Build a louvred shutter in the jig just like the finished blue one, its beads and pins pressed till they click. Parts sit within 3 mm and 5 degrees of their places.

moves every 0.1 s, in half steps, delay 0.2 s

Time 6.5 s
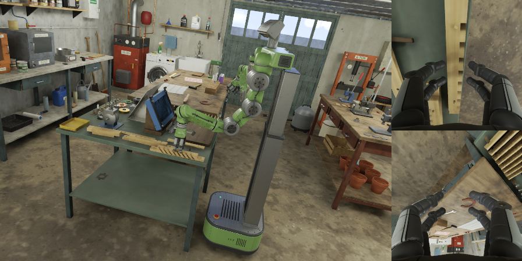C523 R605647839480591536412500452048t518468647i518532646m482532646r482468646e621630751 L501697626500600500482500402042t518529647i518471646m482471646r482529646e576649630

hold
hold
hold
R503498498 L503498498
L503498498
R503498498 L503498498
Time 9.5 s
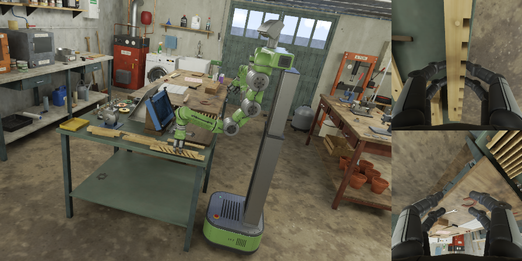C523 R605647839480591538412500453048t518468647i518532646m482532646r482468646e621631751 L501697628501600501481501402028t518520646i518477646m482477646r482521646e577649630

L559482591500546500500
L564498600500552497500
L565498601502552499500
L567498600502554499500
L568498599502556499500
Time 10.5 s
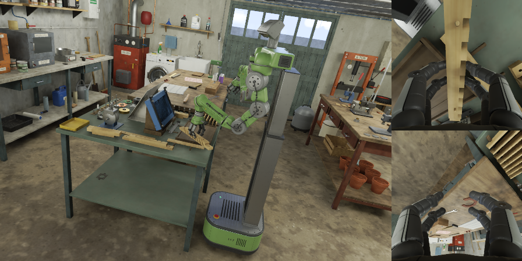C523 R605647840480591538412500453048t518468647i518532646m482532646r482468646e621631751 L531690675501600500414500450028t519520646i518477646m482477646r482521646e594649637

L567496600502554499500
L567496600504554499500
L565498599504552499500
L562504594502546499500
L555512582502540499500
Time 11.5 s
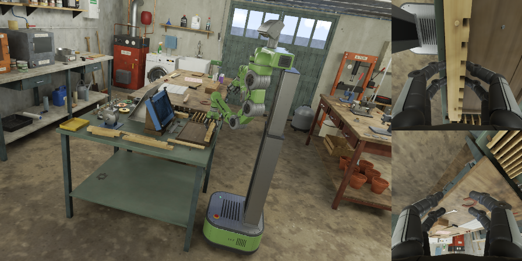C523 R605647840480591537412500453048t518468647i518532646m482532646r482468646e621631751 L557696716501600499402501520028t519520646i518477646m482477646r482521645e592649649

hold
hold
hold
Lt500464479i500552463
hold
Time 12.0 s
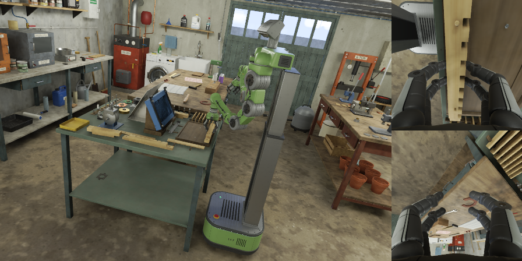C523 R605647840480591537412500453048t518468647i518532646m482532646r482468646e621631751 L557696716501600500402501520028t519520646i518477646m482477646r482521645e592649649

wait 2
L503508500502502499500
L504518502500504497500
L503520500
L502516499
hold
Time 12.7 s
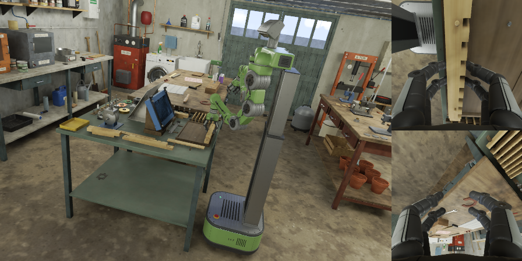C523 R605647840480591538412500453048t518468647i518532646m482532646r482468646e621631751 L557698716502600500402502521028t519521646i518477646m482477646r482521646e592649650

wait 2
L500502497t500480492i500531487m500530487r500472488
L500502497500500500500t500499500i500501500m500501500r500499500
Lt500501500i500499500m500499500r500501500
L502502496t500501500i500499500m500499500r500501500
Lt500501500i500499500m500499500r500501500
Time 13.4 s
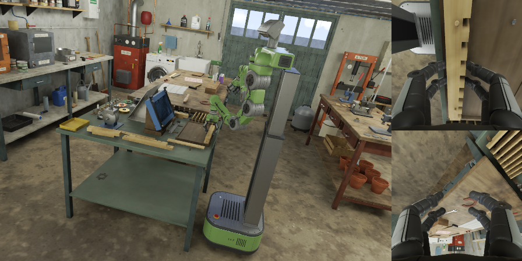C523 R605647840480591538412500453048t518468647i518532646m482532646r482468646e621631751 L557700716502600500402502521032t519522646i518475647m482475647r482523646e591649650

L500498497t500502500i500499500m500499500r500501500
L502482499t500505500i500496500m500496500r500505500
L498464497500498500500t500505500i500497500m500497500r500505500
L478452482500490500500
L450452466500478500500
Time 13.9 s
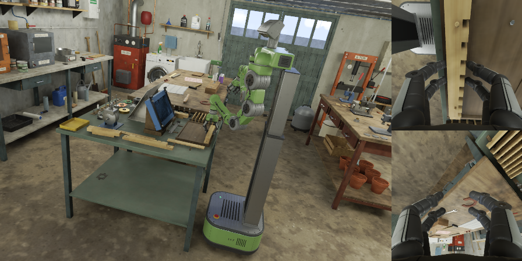C523 R605647840480591538412500453048t518468647i518532646m482532646r482468646e621631751 L557697716502600500402502521040t519528646i518472647m482472647r482527646e591649650

L423470448498468501500
L406488439498460501500
L399500434498456501500
L398500433498454501500
L398500433498454501500
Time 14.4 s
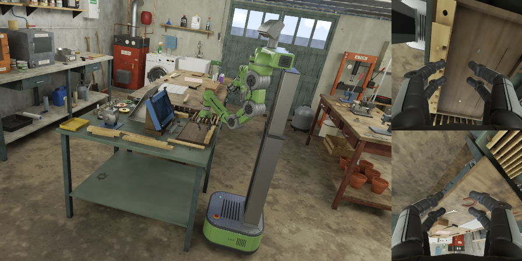C523 R605647839480591537412500453048t518468647i518532646m482532646r482468646e621631751 L537690703502600500400502492042t519529646i518471647m482471647r482529646e586647648

L399500434500452503500
L399500434500452503500
L399498434500452503500
L399498434497452502500
L399500434497452502500
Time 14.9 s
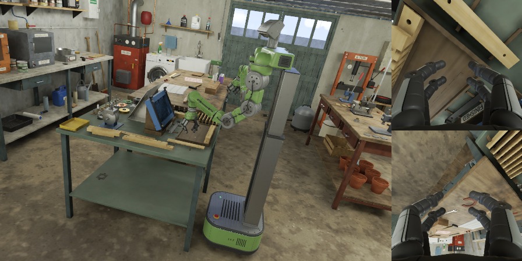C523 R605647840480591537412500453048t518468647i518532646m482532646r482468646e621631751 L511690686502600501413502451042t519529646i518471647m482471647r482529646e574645647

L399500434500452503500
L399498434500452503500
L399498434500452503500
L399498434500454503500
L399498434500454503500
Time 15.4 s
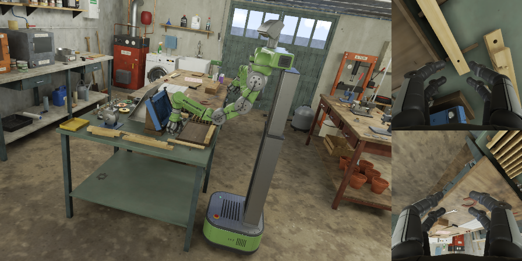C523 R605647840480591538412500453048t518468647i518532646m482532646r482468646e621631751 L484691670502600501441501419042t519529646i518471647m482471647r482529646e556639646

L399498434498456504500
L405504438498458504500
L415512445500464503500
L447524465500478503500e447434488
L479532486501490504500
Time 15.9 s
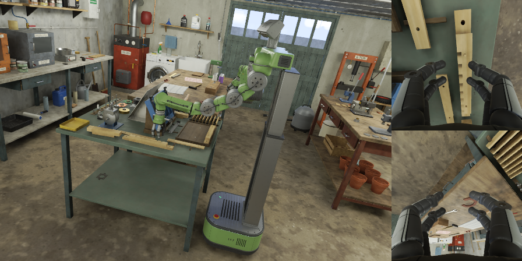C523 R605647839480591538412500453048t518468647i518532646m482532646r482468646e621631751 L460693653502600500475500403042t519529646i518471647m482471647r482529646e535623641

L500524500
hold
L501498502
hold
hold
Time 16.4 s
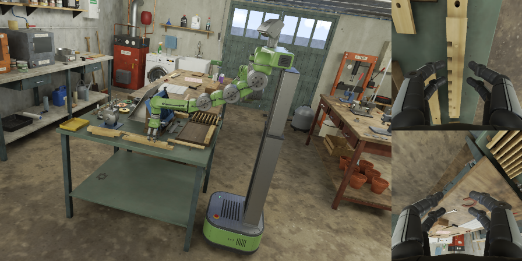C523 R605647839480591538412500453048t518468647i518532646m482532646r482468646e621630750 L457697652500600500480500402042t519529646i518471647m482471647r482529646e532619641

hold
hold
hold
L501510502499500498500
L498520504
L500522503
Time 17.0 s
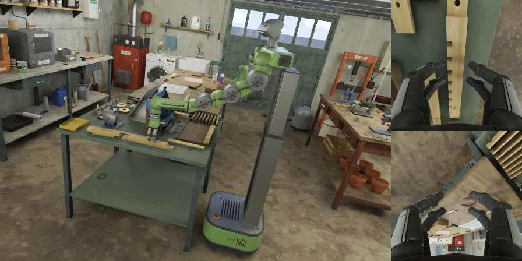C523 R605647839480591538412500453048t518468647i518532646m482532646r482468646e621630750 L457697652500600500480500402042t519529646i518471647m482471647r482529646e531618641

L503518500
L504510499
hold
L503498498
hold
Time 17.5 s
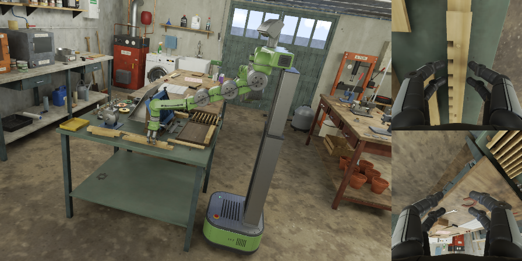C523 R605647840480591538412500453048t518468647i518532646m482532646r482468646e621630750 L456702653501600500479500402042t519529646i518471647m482471647r482529646e528612642

hold
L503500498t500498500i500503500m500503500r500498500
Lt500496500i500505500m500505500r500496500
L504500499i500505500m500505500e496488501
Re499506506 Lt500496500i500505500m500505500r500496500
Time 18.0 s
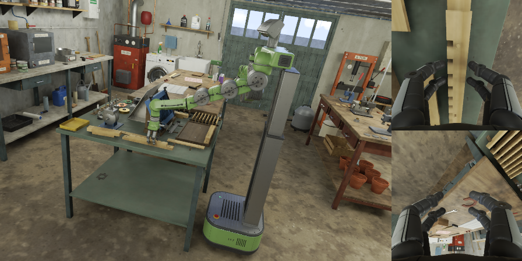C523 R605647839480591538412500453048t518468647i518532646m482532646r482468646e621630750 L456703652501600500480500402040t519528646i518472647m482472647r482528646e527611642

Lt500496501i500505500m500505500r500496501
Lt500501501i500502500m500501500r500496501
Lt500493498i500511496m500511496r500490497
Lt500477490i500532485m500532485r500469485
Lt500465481i500548470m500548470r500453470
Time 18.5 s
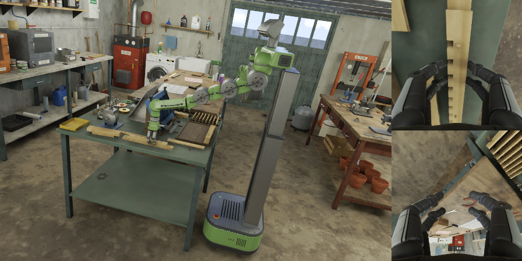C523 R605647840480591538412500453048t518468647i518532646m482532646r482468646e621631751 L456703653501600500480500402033t519525647i518476647m482476647r482525647e526610642

L503492498t500462479i500550466m500551466r500450466
L503474498t500464480i500550466r500451467
L508454497500502500500
L530442489500508500500m500550466
L556438481500512500500e572586484
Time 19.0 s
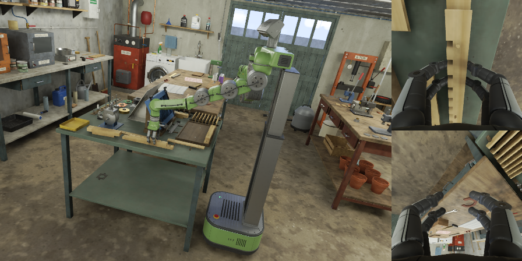C523 R605647840480591538412500453048t518468647i518532646m482532646r482468646e621631751 L456700652501600500479500402028t519522645i518478646m482478646r482522646e530616642

L589458470500518500500e591594479
L608480463500524500500e599588477
L622498457499526498500
L623500456500528497500
L623500459499528496500
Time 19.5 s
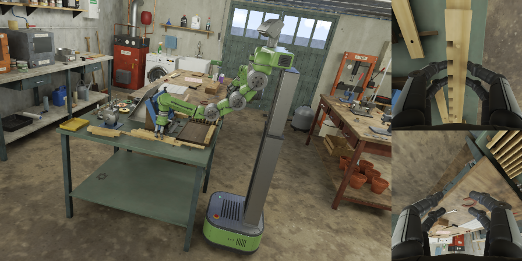C523 R605647839480591538412500453048t518468647i518532646m482532646r482468646e621631751 L475689646499600500465499406028t519522645i518478646m482478646r482522646e555640637

L623500461499530496500
L618502485499536496500
L612500516500546497500
L580500562499554498500
L540500599499554498500
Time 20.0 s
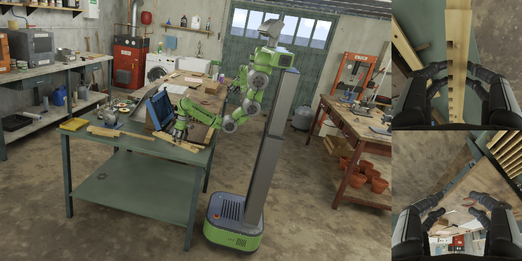C523 R605647839480591538412500453048t518468647i518532646m482532646r482468646e621631751 L503689639500600500443500418028t519522645i518478646m482478646r482522646e577648633

L507500622500552497500
L494500627500550497500
L489500628502548499500
L488498627502548499500
L490496626503548500500
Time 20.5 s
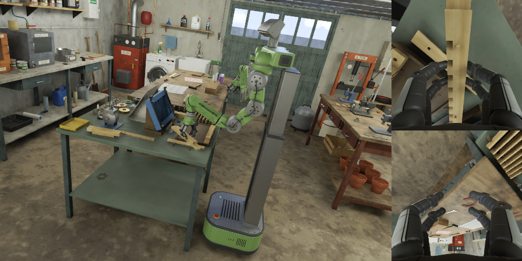C523 R605647840480591538412500453048t518468647i518532646m482532646r482468646e621631751 L513689667500600498410500455028t519522645i518478646m482478646r482522646e580647641

L491496627503548500500
L489496628503546500500
L488496627503546500500
L490500623503544500500
L491506614503542500500
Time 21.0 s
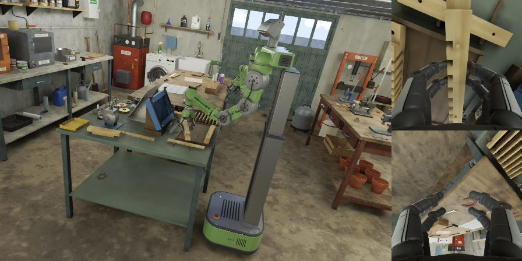C523 R605647840480591538412500453048t518468647i518532646m482532646r482468646e621631751 L509689700501600498400501496028t519522645i518478646m482478646r482522646e568640657

L495520578504528502500
L499532534504512502500
L501528504
hold
hold
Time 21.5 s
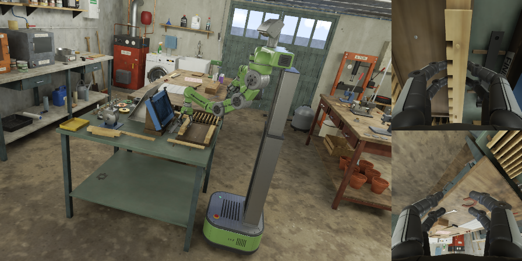C523 R605647840480591537412500453048t518468647i518532646m482532646r482468646e621631751 L507695720501600498402501520028t519522645i518478646m482478646r482522646e563635668

hold
hold
hold
L503510500503502500500
L504522499504504502500
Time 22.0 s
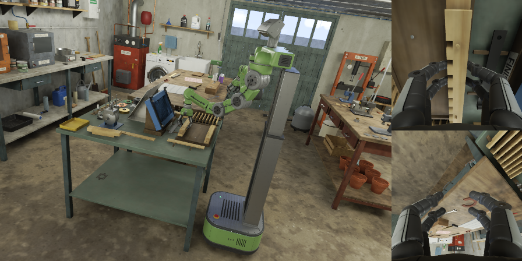C523 R605647840480591537412500453048t518468647i518532646m482532646r482468646e621631751 L507695720500600499402501520028t519522645i518478646m482478646r482522646e563636667

L506524498
L503518498
L502512499
hold
hold
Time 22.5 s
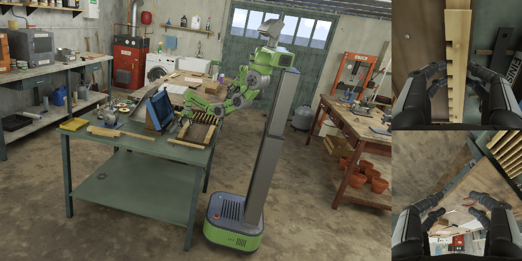C523 R605647839480591538412500453048t518468647i518532646m482532646r482468646e621631751 L508700720500600500402500522028t519522645i518478646m482478646r482522645e564637667

L502498499
L502490499
L499484498
L500482497
L500486497
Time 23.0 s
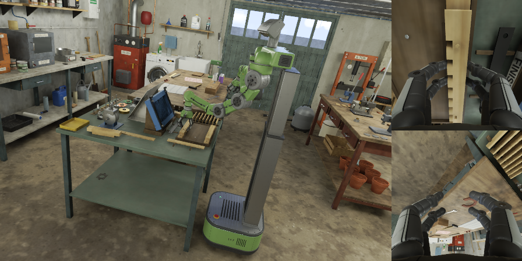C523 R605647840480591537412500453048t518468647i518532646m482532646r482468646e621631751 L508699720500600500402500522028t519522645i518478646m482478646r482522645e564637667

hold
hold
hold
hold
hold
L502504499499500498500
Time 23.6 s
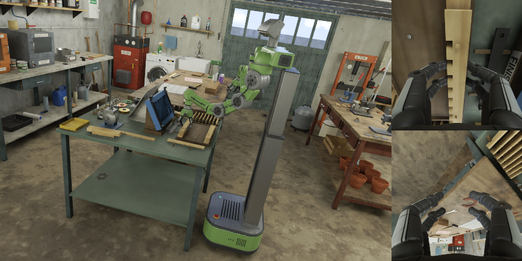C523 R605647840480591538412500453048t518468647i518532646m482532646r482468646e621631751 L507697720500600500402500522028t519522645i518478646m482478646r482522645e564637667

L500512497
L500514497
L500510497
hold
L499502498
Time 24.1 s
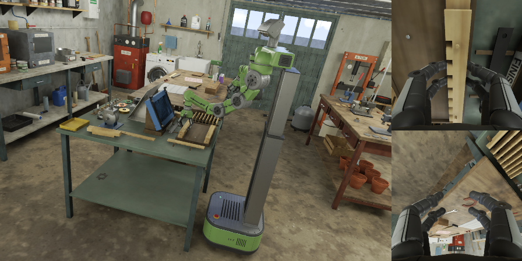C523 R605647839480591538412500453048t518468647i518532646m482532646r482468646e621631751 L508699720500600499402501522028t519522645i518478646m482478646r482522645e563636667

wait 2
Lt500481493i500530488m500529488r500472488
L499498498t500499500i500501500m500501500r500499500
Lt500501500i500499500m500499500r500501500
Lt500501500i500499500m500499500r500501500
L500500497500500500500t500502500r500501500
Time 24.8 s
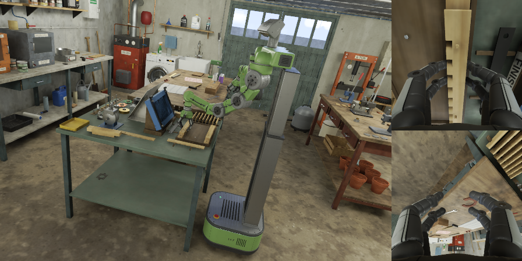C523 R605647840480591538412500453048t518468647i518532646m482532646r482468646e621631751 L507700720501600500402501522032t519523646i518475647m482475646r482523646e563636667

L502496496t500502500i500500499m500500499r500502500
L502480496
L502462499
L502450499
L502452499i500499501m500499501r500501500
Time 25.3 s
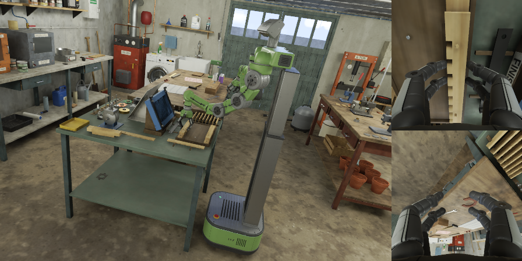C523 R605647840480591537412500453048t518468647i518532646m482532646r482468646e621631751 L507696720500600500402500522035t519525646i518474646m482474646r482525646e563636667

L502470499t500501501i500498501m500498501r500502501
L502488499t500502501
Li500499500m500499500
Lt500502500i500499500m500499500r500501500
L504498499t499497500i500503500m500503500r500497500
L520496499t499491500i500509500m500508500r500491500
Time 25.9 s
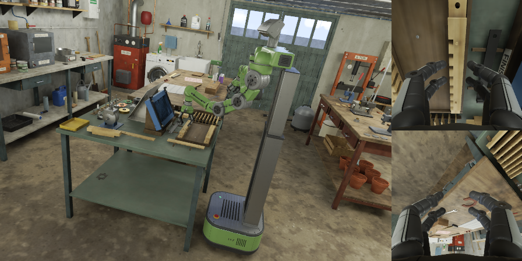C523 R605647840480591537412500453048t518468647i518532646m482532646r482468646e621631751 L507690720501600499402501522039t519527647i518472647m482473646r482527647e563635667

L542494502t500488500i500512500m500512500r500488500
L572490504t500497499i500505499m500505499r500494499
L596488508t500484494i500523491m500523491r500477490
L610486510t500497500i500504500m500503500r500497500
L616486511t500492498i500512496m500512496r500488496
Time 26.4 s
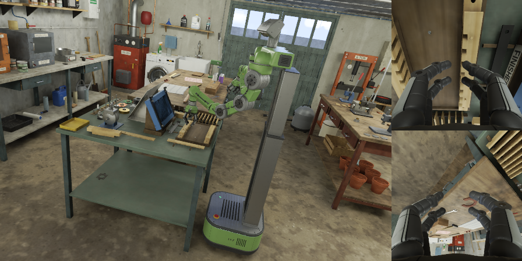C523 R605647840480591537412500453048t518468647i518532646m482532646r482468646e621631751 L521688721500600500402500522014t518515645i518486645m482486645r482514645e571639665

L617486509t500482491i500525486m500525486r500475486
L616486511t500503502i500494503m500495503r500506503
L611486511
L603486510t500507503m500491504
L580490508
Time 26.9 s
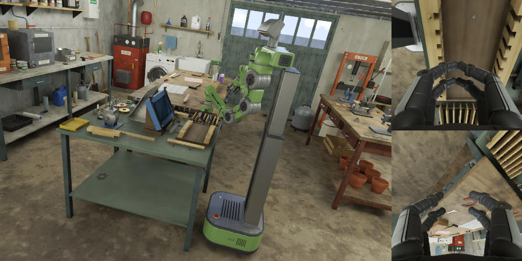C523 R605647840480591537412500453048t518468647i518532646m482532646r482468646e621631751 L550685725500600500402500522004t518511646i518491645m482490645r482510645e586643660

L554494503t500501500m500498500
L527496502
hold
L503500498
hold
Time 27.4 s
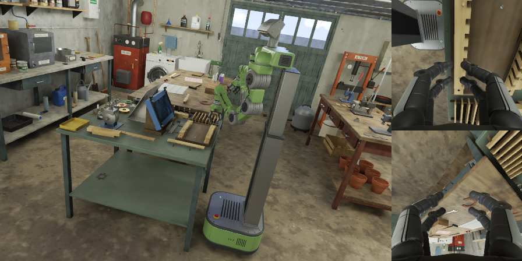C523 R605647840480591538412500453048t518468647i518532646m482532646r482468646e621631751 L562683726500600500402500522013t518514646i518486647m482485646r482514647e590644659

hold
B500495500
B500487500
B500477500
B500469500
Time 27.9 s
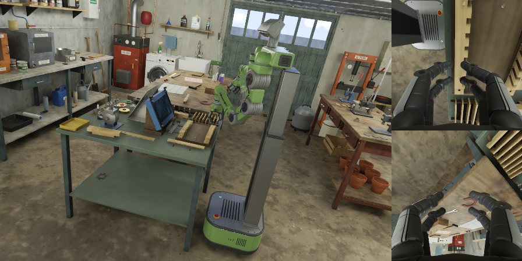C523 R605646841480590538412501453048t518468647i518532646m482532646r482468646e621631753 L562683727501600500402501522013t518514646i518486647m482485646r482514647e591644661

B500461499
B500454499
B500448499
B500445500
B499443500
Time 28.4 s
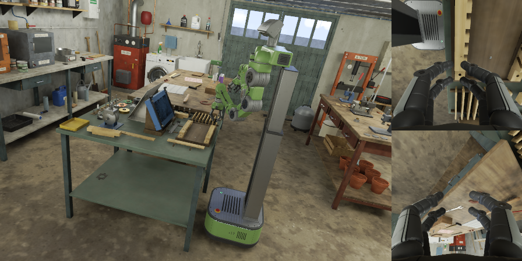C523 R610647862480591538412500453048t518468647i518532646m482532646r482468646e626631773 L567683749501600500402501522013t518514646i518486647m482485646r482514647e595644681

B499442499
B500443499
B500446499
B500451500
B500456500
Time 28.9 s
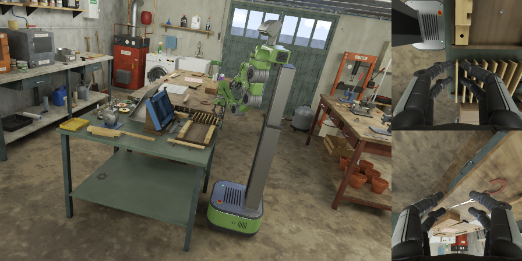C523 R617647891480591537412500453048t518468647i518532646m482532646r482468646e632631802 L574683778501600499402501522013t518514646i518486647m482485646r482514647e601644710

B500464500
B500472499
B500481499
B500490500
hold
